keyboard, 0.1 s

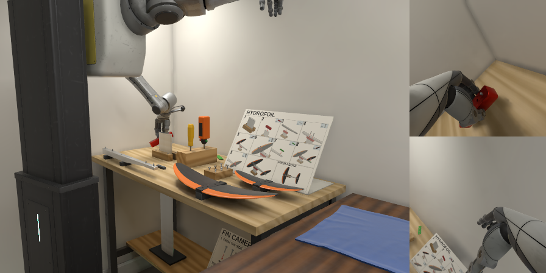R 239 -270 1290, 0 100 0, 56 0 83, 104, tips 9 -10 133, 25 112 135, 7 113 135, -11 113 131. L -223 303 1735, 0 100 1, 45 1 -89, 26, tips 16 -34 133, 25 -75 135, 6 -77 134, -11 -77 131. Base. Camera 391, 0 17 99, 100 0 0

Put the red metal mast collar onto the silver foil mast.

L> r12 s1 e4 x15
